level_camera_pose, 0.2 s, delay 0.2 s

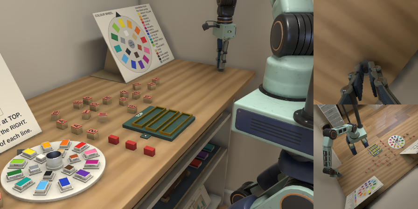R 289 402 1373, 0 100 1, -31 -1 95, 13. Base. Camera 435, 0 40 92, 100 0 0
R572600593500600501469499595013 B500500500

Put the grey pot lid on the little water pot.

R572595593500600501469499595008
